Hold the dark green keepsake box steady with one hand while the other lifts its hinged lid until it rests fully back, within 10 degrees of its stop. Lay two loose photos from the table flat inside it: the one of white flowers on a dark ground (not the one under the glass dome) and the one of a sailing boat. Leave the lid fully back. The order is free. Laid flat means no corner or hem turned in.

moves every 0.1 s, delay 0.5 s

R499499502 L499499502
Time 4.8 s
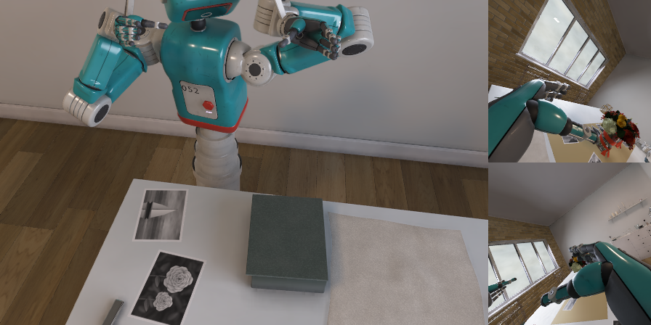C545 R461588416591487461459460418063t510492581i514569582m503570583r492570580l481569568e412646439 L525581390480494402403513519064t510508581i514431582m503430583r492430580l481431568e556606449

hold
Le498494506
R500500501t500501500i500499500m500499500r500499500l500499500 L500500501t500498501i500502501m500502500r500502500l500502501e497492510
R501502501501500501500 L503509500501500499500t500488501i500512501m500512500r500512500l500509504e501500505
R503506501502500502500 L506522497503500499500r500512500
R507511499504501503500l500499501 L511534493506499499500t500489500i500511500m500512500r500512500l500507503
R509515498507501505500 L514542490509499498500t500493499i500506499m500505500r500505500l500507501
R513520498509500507500 L515545487513500498500t500497500i500503500m500505500r500505500
R516525497511500509500l500501500 L512543484515502498500t500498500i500500499m500501500
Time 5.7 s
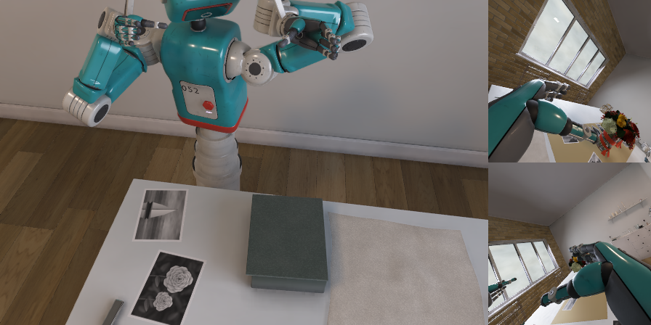C545 R460588416591487461459460418063t510493581i514569582m503570583r492570580l482568568e412646439 L525581390480494402403513519064t510507581i514431582m503431583r492430580l481432568e556605452

R518529496512500511500 L510539482517503497500t500489499i500505500m500504500l500501500
R519531496513501512500 L509535481518503497500t500498500i500501500m500501500
R521533496513501512500e502495497 L507531481518502496500t500501500i500501500
R521534495513501512500e503495497 L504527482518503495500
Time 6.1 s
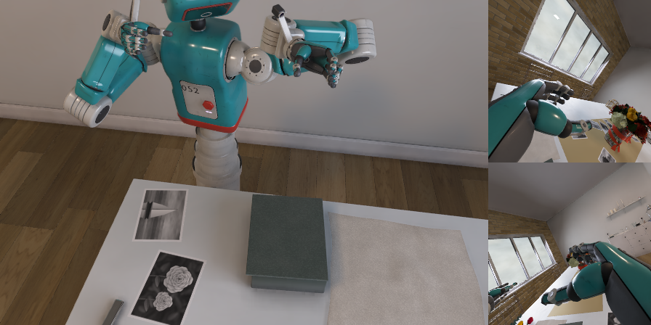C545 R463592415591494460460463416063t510493581i514568582m503569583r492569580l481567568e412647439 L530595387481503402403513519039t510494582i514445583m503444583r492444580l481442572e560614449

R520534494513502511500e505495496 L500524483517503494500
R521534495512502510500e504491496 L497522484517502493500e486544461
R520534495510502510500e503488496 L495522486517502492500e479543461
R519534494509503509500e505488496 L490520488516503490500
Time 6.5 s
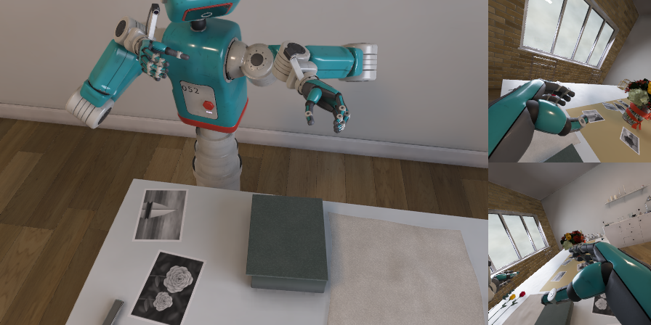C545 R471605412590515460465473410063t510493581i514568582m503569583r492569580l482567568e414647438 L534612379478526406404511526029t510487582i514448583m503447583r492447580l481445572e562623447

R518533495509504508500e508488495 L487519490515502489500
R517532495508504506500e511492495 L485518492514501488500
R516531494507504505500e513496494 L484518493513500486500e483503481
R515530494506505504500e514498494 L482519495512500485500e484500483
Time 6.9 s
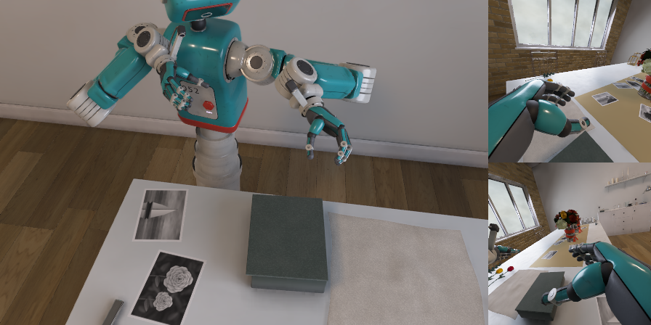C545 R480620410585536463466484407063t510493581i514568582m503569583r492569580l482567568e416643436 L535624371478551417406511532034t510491582i514447583m503447583r492447580l482446572e560633437

R514529494505505503500 L481519497511499485500e483501484
R513527495503505502500 L479519499510498485500e481499484
R511524495503505501500 L478517500508498486500e484488486
R508520496502504500500e511504498 L479516501507498487500e488475489
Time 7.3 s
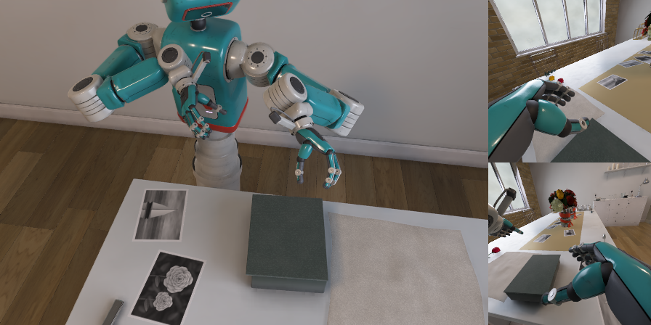C545 R488635407578551464463492407063t510493581i514568582m503569583r492569580l482567568e419639434 L530633366485571432409518538034t510491582i514447583m503447583r492447580l482446572e551641425

R507519496501504500500e509500498 L482517502507497488500e486468490
R508520496501505499500e505500498 L481519503507496486500e478467488
R508521495501506499500e513511500 L480521504507495484500e468469486
R508521494501506498500e513515501 L479523505507494483500e460476486
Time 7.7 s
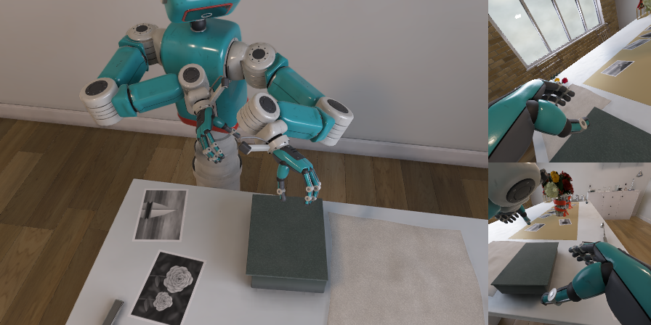C545 R494648404573557463457497410063t510493581i514568582m503569583r492569580l482567568e426640432 L523641364503583445414531541034t510491582i514447583m503447583r492447580l482446572e544641419

R508522494501506497500e513506499 L479524505507494484500e455486486
R508523493501506497500e514496498 L480526505508493484500e452496489
R509522493501505498500e515495498 L482526505507493485500e453505490
R508520494501504499500e515500500 L486525504506495488500
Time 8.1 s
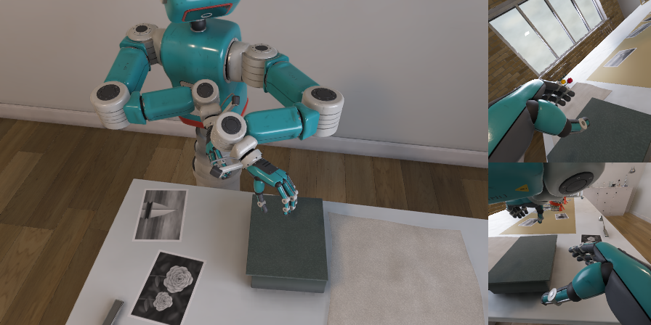C545 R498657401571558459451499413063t510493581i514568582m503569583r492569580l482567568e430641431 L515649364522586454419542541034t510491582i514447583m503447583r492447580l482446572e538629414

R507516495502503499500e512504501 L491522502506496491500
R505509497 L496513501
hold
L500499502
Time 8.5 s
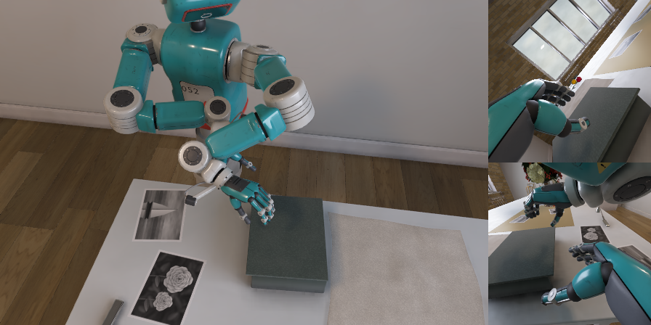C545 R501667398569556454443502418063t510493581i514568582m503569583r492569580l482567568e436644431 L507659366546582466427557539034t510491582i514447583m503447583r492447580l482446572e520622408

hold
L500499502
hold
R499499502
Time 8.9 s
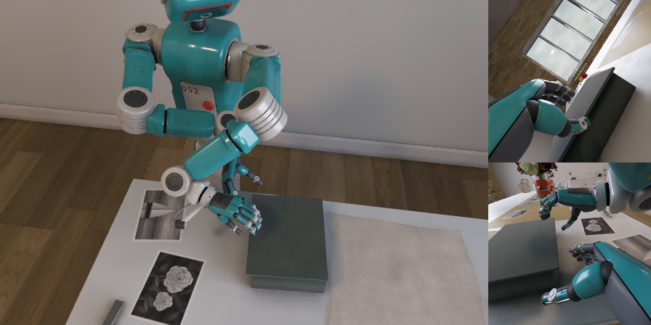C545 R504673395568556452440505420063t510493581i514568582m503569583r492569580l482567568e442644431 L503668366558577475433563539034t510491582i514447583m503447583r492447580l482446572e509627407

L500498503
R499499502
R499499502
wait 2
R508508491 L501502502501500499500
R516515482t500506501i500495501m500495500r500495500l500496502e521505503 L503506501
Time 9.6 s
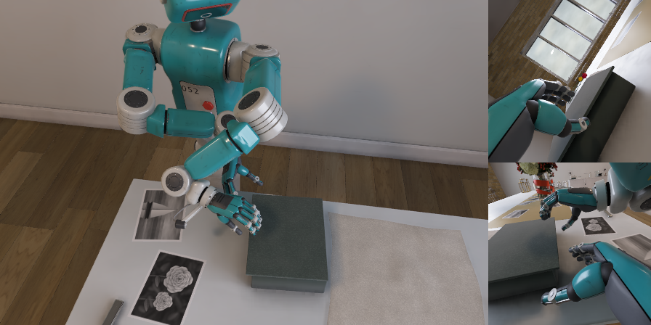C545 R504673395568556452440505420063t510493581i514568582m503569583r492569580l482567568e442644431 L503668367558578475433563540034t510491582i514447583m503447583r492447580l482446572e509627407

R515513484t500508501i500493501 L505508501500499500500
R509506491m500495500r500495500l500496502 L506508501500499500500
R503502496t500505500i500496500m500495500r500495500l500496502 L507507501
Rt500504500i500501500m500495500r500495500l500495502 L508504501
Rt500499500m500495500r500495500 L508502501
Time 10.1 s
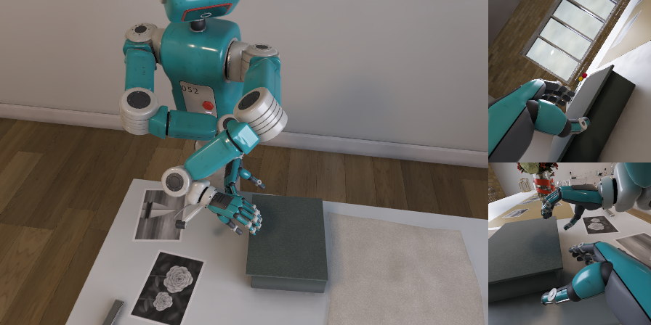C545 R507676392568556452440505420063t510494581i514568582m503569583r492569580l482567569e443645431 L503669367559577476433563540034t510491582i514447583m503447583r492447580l482446572e509627407

Rm500495500r500495500l500495500 L506499501
Rm500495500r500495500l500496500 L504495501
Ri500501500m500495500r500495500l500497500 L502491502499500500500
Rm500495500r500495500l500496500 L501486502500500500500
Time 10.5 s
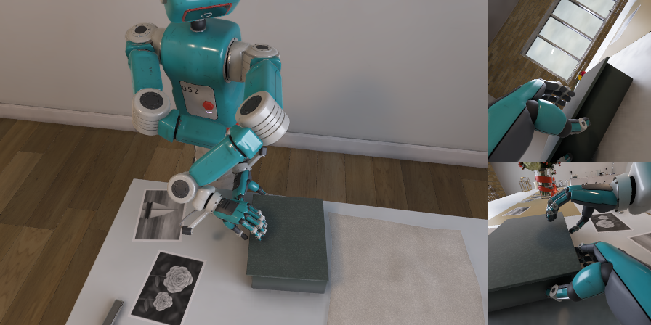C545 R510679388568556452440505420051t510501582i514562583m503562583r492562580l482561571e449646433 L506672366559577477433563540034t510491582i514447583m503447583r492447580l482446572e510629406

Rm500495500r500495500l500495500 L502482501501501500500
Rt500502500m500499500r500501500l500502500 L505476500503501500500
Ri500499500m500501500l500504500 L508471500505501500500
Rt500502500m500501500r500502500l500503500 L513466499506501501500t500499500
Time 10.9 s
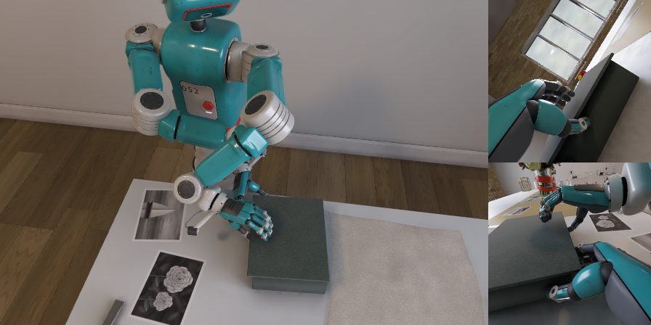C545 R510679388568556452440505420050t510500582i514563583m503556583r492556580l482555572e449646433 L509672366559577477433563540034t510491582i514447583m503447583r492447580l482446572e513629407

Ri500499500 L517463499508501501500
Rt500501500i500499500r500499500l500499500 L521464498510502500500
Rt500501500 L525466497511502500500
Rm500499500 L529470496513501500500
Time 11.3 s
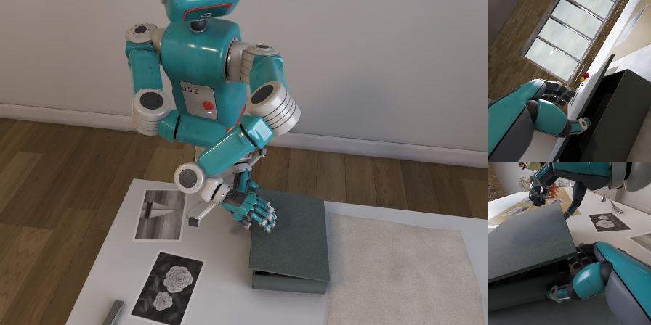C545 R510679388568556452440505420048t510500582i514564583m503552583r492552580l482553572e449646433 L510664366558578478433562542035t510492582i514447583m503447583r492447580l482446572e515624407

Rt500501500 L533475496515501500500
Rt500505500i500496500m500495500r500495500l500496500 L536481496517501500500
Rm500495500 L537485496519500501500
Rt500499500m500500499r500495500 L535490496519500500500
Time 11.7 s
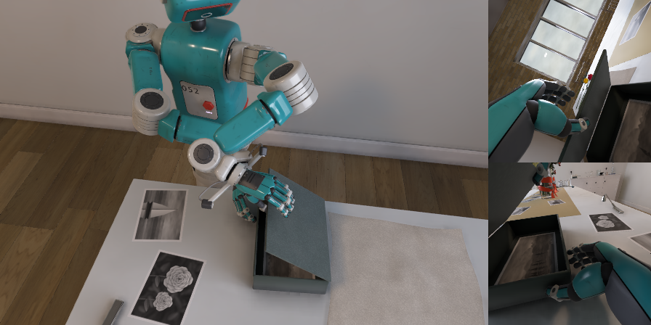C545 R510679388568556452440505420047t510502582i514563583m503553583r492553580l482554572e449646433 L518649365557581487434555551034t510491582i514447583m503447583r492447580l482446572e523615411

Ri500496500m500501500r500495500l500496500 L532495496518500500500e502508497
Rm500502500r500495500 L527499497515500500500e501512495
Ri500496500r500495500l500496500 L522501499511500500500t500506500i500494500m500494500r500494500l500495500e500511495
Rt500501500i500501500m500499500r500501500l500503500 L516501500507500500500t500513500i500487500m500487500r500487500l500488497
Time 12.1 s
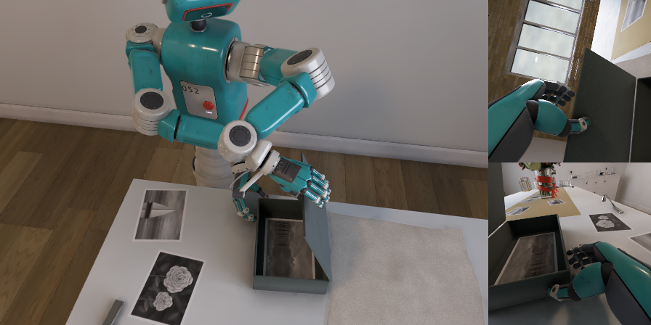C545 R510679388568556452440505420043t510503582i514560583m503552583r492551580l482552572e449646433 L532640363556582505434541563034t510491582i514447583m503447583r492447580l482446572e531610416

Rt500502500i500501500r500505500l500503500 L511500501504500500500r500489500l500490497
L505498502502500499500r500493500
L502496502
Rt500502500i500499500m500499500 L501491502
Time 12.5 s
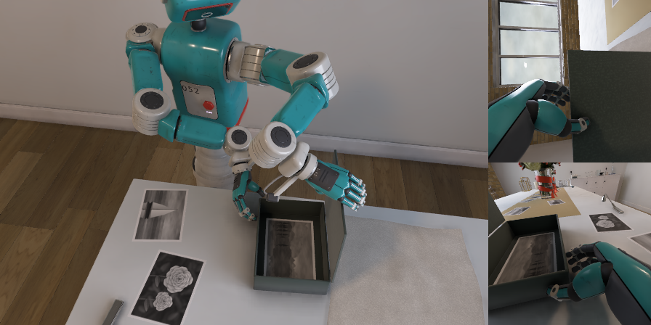C545 R510679388568556452440505420042t510502582i514557583m502552583r492544580l482548572e449646433 L545638361556579525433524571034t510491582i514447583m503447583r492447580l482445572e533613416

L503485502
Rt500498500i500502500m500504500r500505501l500504500 L504482502
Rt500493500i500508500m500512500r500514501l500512498 L504482503
Rt500490500i500511500m500517500r500516500l500516496 L502488503
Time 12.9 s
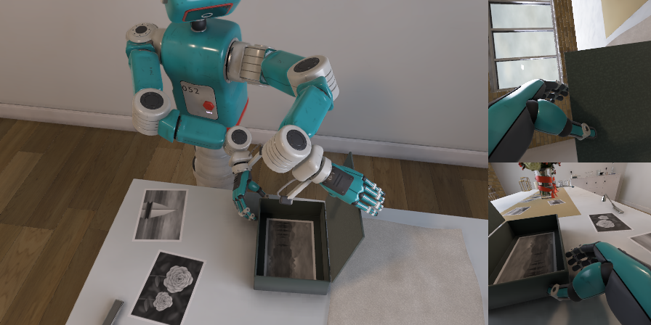C545 R510679388568556452440505420041t510503582i514557583m503551583r492548580l482550572e449646433 L550638361556577530433520572059t510504582i514435583m503434583r492435581l481434569e534614415

Ri500507500m500514500r500514499l500513496
Rt501496499i500505499r500509499
hold
hold
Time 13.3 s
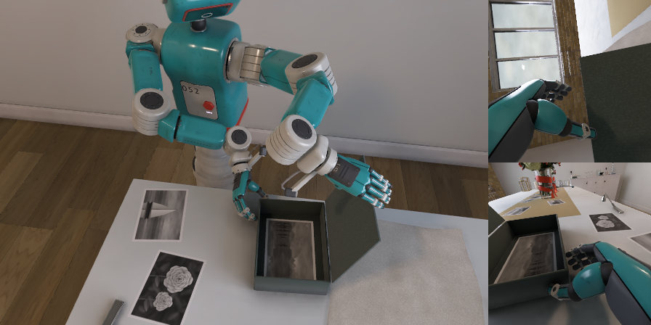C545 R510679388568556452440505420042t509503582i514558583m503552583r492551581l481552573e449646433 L551632360556577530433520572060t510504582i514435583m503434583r492434581l481434569e533613416

Rt500499500
hold
L499499503
hold
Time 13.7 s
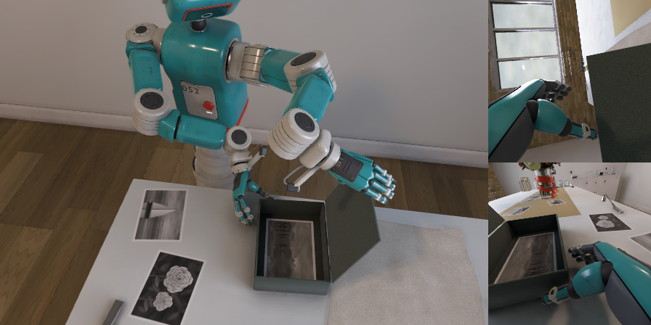C545 R510679388568556452440505420063t510494582i514568583m502568583r492568581l481568568e449646433 L552630360556577530434520572060t510504582i514435583m503434583r492434581l481434569e532612416

hold
R494496508 L499500503
R488492515 L499500503499500501500t500494500i500507500m500506500r500505500l500505502
R484489518501501500500 L497500504494498504500t500488500i500513500m500512500r500511500l500511503
R482489518502503499500 L496502504488495509500i500512500m500512500r500511500
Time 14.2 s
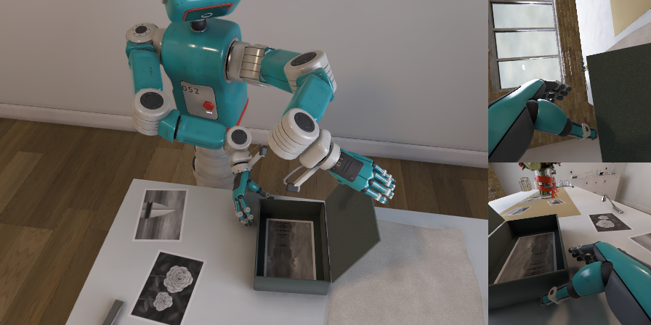C545 R510679388568556452440505420063t510493581i514568583m502569583r492569581l481568568e449646433 L552630360556577530433520572060t510504582i514435583m503434583r492434581l481434569e532612416

R483491514503505497500e483505500 L493505505480491518500t500492500i500505500m500505500r500506500l500507501
R484493510504506495500e485511502 L489508507473487527500i500502500m500504500r500504500
R484495508504507495500e487511503 L485510510473484533500t500499500i500502500m500501500
R483496508505508495500e488510503 L481510512478483537500
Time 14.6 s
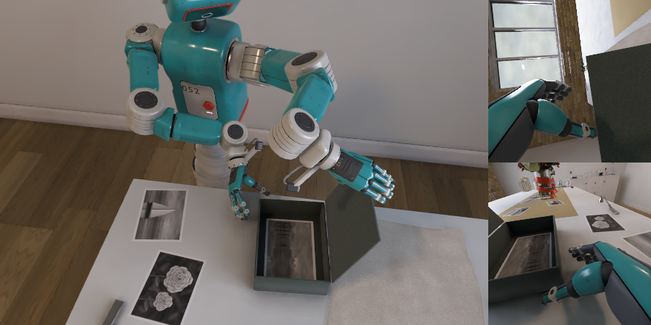C545 R507677392568556452440505420063t510493582i514568583m502569583r492569581l481568568e446645432 L551630361555578529433521571053t510501582i514438583m503437583r492437581l481437570e532612416

R483496508505509494500 L479511512484481538500t500499500i500501500m500501500
R482497508505509494500 L478511512489479539500
R482497508505508495500 L478512513494476539500
R482497507506508495500e488499501 L478513513499474538500
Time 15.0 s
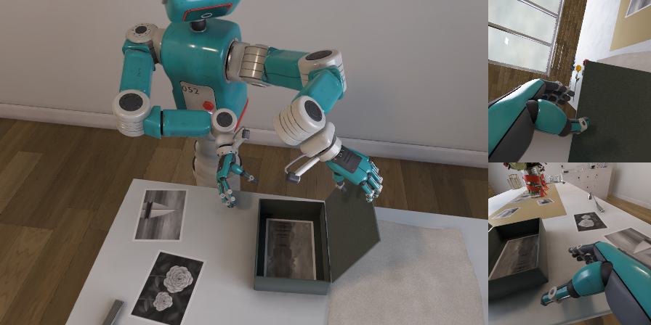C545 R500673397567555450434512426063t510493582i514568583m502569583r492569581l481568568e439646432 L547634362525596507417518554035t510491582i514447583m503446583r492446581l481446572e538612419

R482497507506509494500e488494500 L478514513504473537500
R482497507505509494500e488491500 L478515513507471535500
R483497508505509494500e488490500 L478516513512469532500
R482497508506509494500e488491501 L478517514517469530500
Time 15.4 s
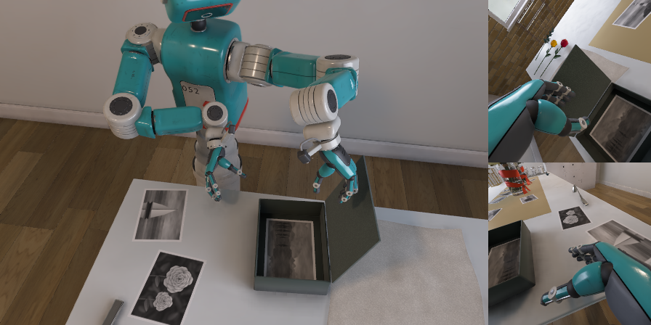C545 R493672399565554446427523436063t510493582i514568583m502569583r492569581l481568568e434649433 L537639365472595485407476527033t510491582i514449583m503448583r492447581l481446572e547616424

R482498507506508495500e487489501 L478518514520468527500
R482498507505508495500e487488501 L478519514523468524500
R482498507505509494500e487490502 L477520514525468522500
R481498507506509494500e486495504 L477520515527468520500
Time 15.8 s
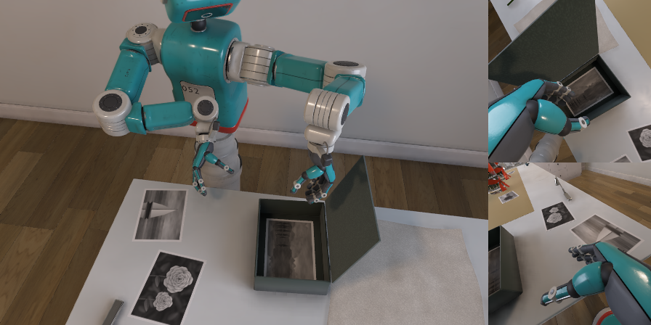C545 R486671402562553442422534447063t510493582i514568583m502569583r492569581l481568568e428648433 L527644370436571470429431489032t510490582i514449583m503448583r492447581l481446572e551622426

R481498507506509494500 L477519516530469517500
R482498507506509494500 L476519517532470514500
R482498507506509494500e487496506 L476519517533470512500
R481498507505509494500e485493507 L476519518534470511500
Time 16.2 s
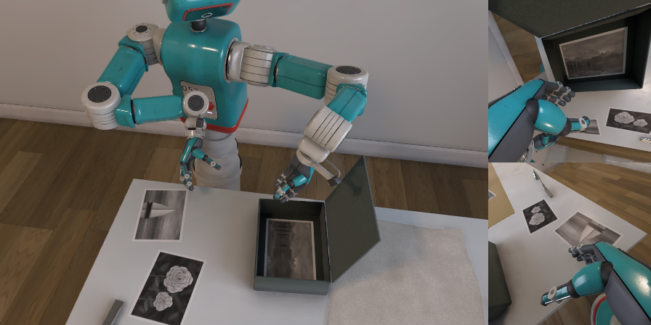C545 R478670404559553439419544461063t510493582i514568583m502569583r492569581l481568568e423643433 L518652375429555457475422442032t510490582i514449583m503448583r492447581l481446572e553626428

R481498507505509495500e484496508 L475518518535471509500
R481498507506509494500e485499509 L474516519536472507500
R481499507506509494500 L474514519537473506500
R481499507506510494500 L474513518537473506500
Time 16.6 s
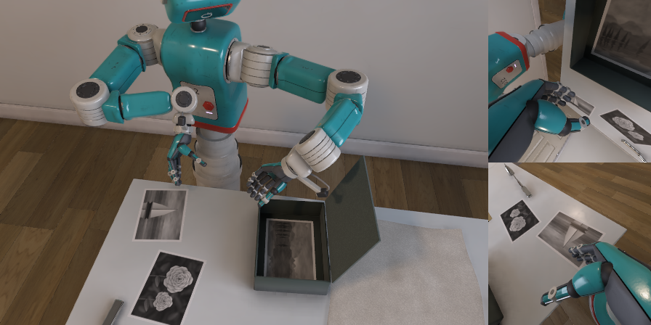C545 R470670407555554436420554476063t510493582i514568583m502569583r492569581l481568568e417642435 L508661380437560451524455414032t510490582i514449583m503448583r492447581l481446572e554630429

R481498507506510494500 L473512518537473505500
R481498508506509494500 L473510518538473504500
R480499508506510493500 L473508517538473504500e495500493
R480499507507510493500 L472507516537472505500
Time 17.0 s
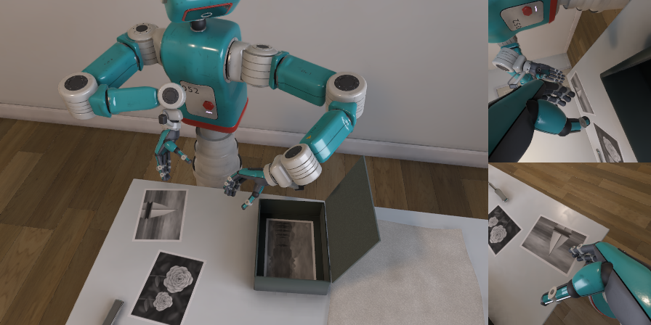C545 R462669409551554434423563491063t510493582i514568583m502569583r492569581l481568568e410640439 L497669388447576461563505423032t510490582i514449583m503448583r492447581l481446572e554632428

R480498507507510493500 L471506515537472505500
R480498507507510493500 L471504514536473506500
R479498507507511493500 L471503511536472507500
R479499507507511493500 L471502510535472508500
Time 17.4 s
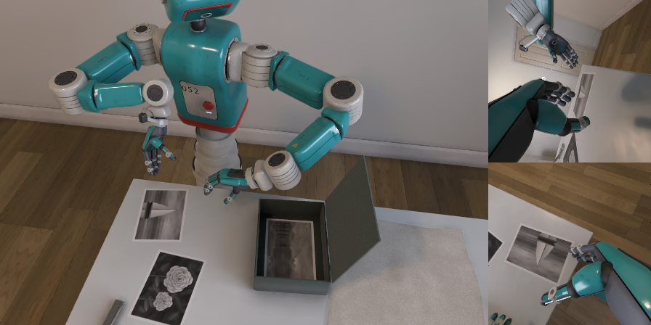C545 R454669412547556432428569508063t510493582i514568583m502569583r492569581l481568568e404641443 L486674395452587487585542467032t510490582i514449583m503448583r492447581l481446572e553634427

R480499507506511493500 L472502509533474509500
R481498507506510494500 L474502507531475510500
R482498507506510494500 L475505506529478511500
R482498506506510493500 L476507505525481513500
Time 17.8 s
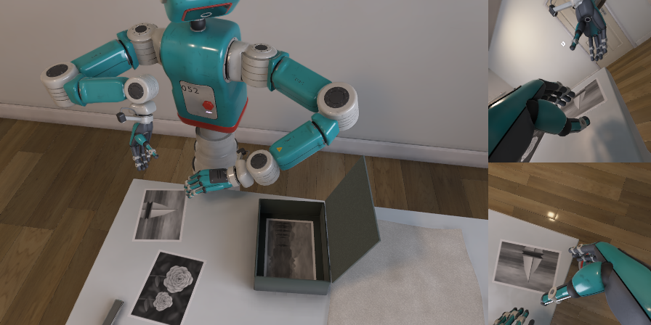C545 R445668414542558431439575526063t510493582i514568583m502569583r492569581l481568568e397641450 L474677402444582513582551528032t510490582i514449583m503448583r492447581l481446572e551635424

R485499505506509494500 L481508504515487511500
R489499504504507496500 L487509504504494507500
R494499503502504498500 L493507503498499503500
hold
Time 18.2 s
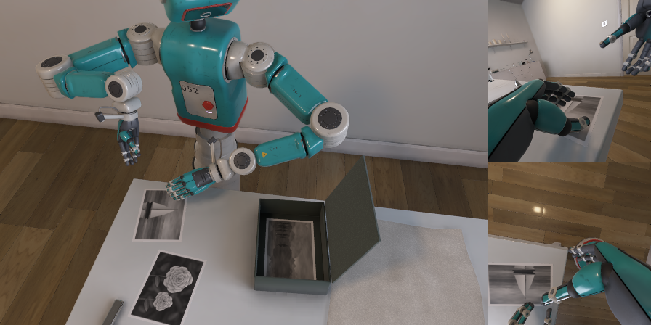C545 R437668417537561430451577541063t510493582i514568583m502569583r492569581l481568568e392640458 L462677405427564525556534576032t510490582i514449583m503448583r492447581l481446572e548647423

hold
R501499501500500500500
hold
hold
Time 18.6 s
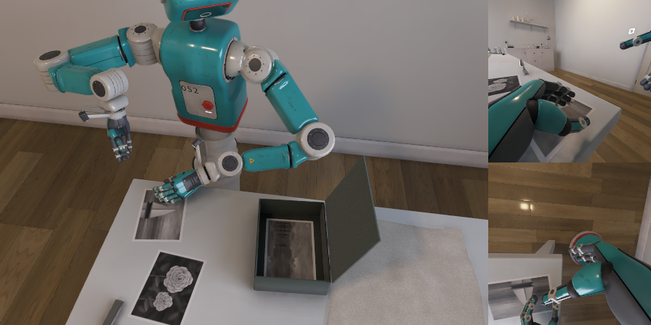C545 R431668418534564431463577552063t510493582i514568583m502569583r492569581l481568568e389640464 L454681406416549523539526588032t510490582i514449583m503448583r492447581l481446572e542664428

R500500501 L500500501
L501500500
R501500501
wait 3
L500502501
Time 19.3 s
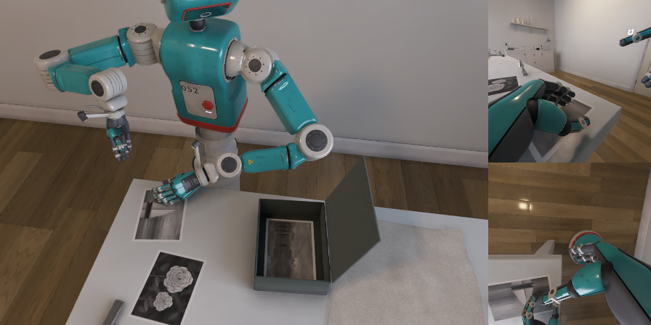C545 R431668418534564431463577553063t510493582i514568583m502569583r492569581l481568568e388639464 L454681406416549523539527588032t510490582i514449583m503448583r492447581l481446572e541665428

L500506501
L505506503500501501500
L511504506500502501500
L520502510500504500500l498502500
L530501513501506499500
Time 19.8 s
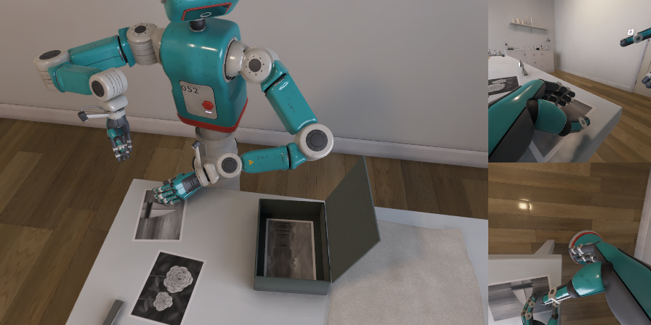C545 R431668418534564431463577553063t510493582i514568583m502569583r492569581l481568568e388640464 L454681406416549523540527588032t510490582i514449583m503448583r492447581l481446572e542665428

L537500515501508500500
L540501517501508500500r499502499l496503501
L535501515500507500500l496503501
L526501511500505500500r499502499l496504501
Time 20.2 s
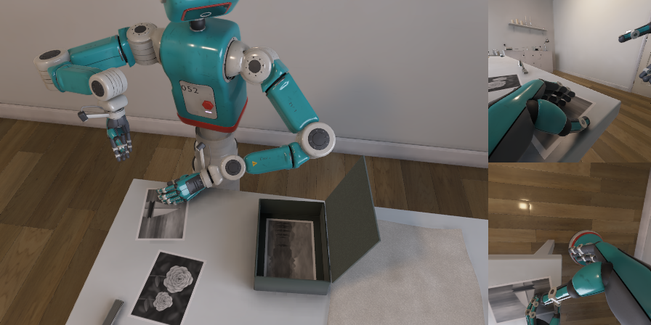C545 R431668418534564431463577553063t510493582i514568583m502569583r492569581l481568568e388640464 L457683407416548524541528587032t510490582i514449583m503448583r492447581l485444572e543665430

L515501507501503500500l494505501
L507501504
hold
Lr500502500l493505501
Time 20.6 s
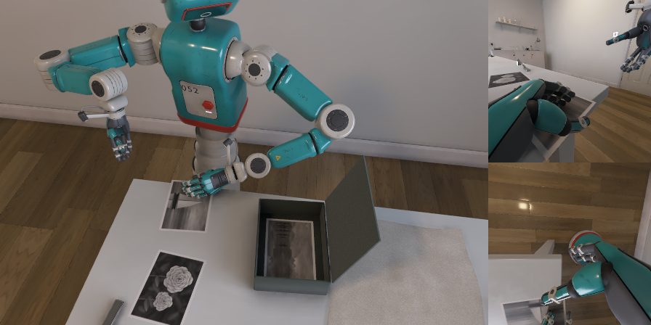C545 R431668418534564431463577553063t510493582i514568583m502569583r492569581l481568568e388640464 L472683413419549533550528582032t510490582i514449583m503448583r492447580l485444571e554656436

hold
L501498502500500500500l492506501
L501495502r500501501
L501493502499499500500r500499501l492505501
